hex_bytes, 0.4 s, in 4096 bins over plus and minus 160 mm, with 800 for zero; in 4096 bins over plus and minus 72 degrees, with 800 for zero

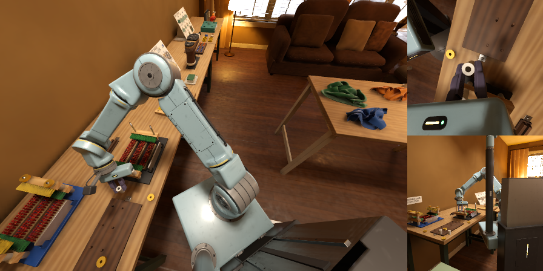R -332 546 139, 18 84 -51, -94 1 -33, 18. Camera 1466, 0 81 59, 100 0 0

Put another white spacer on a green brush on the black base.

5DC97D3D4800800800FFF
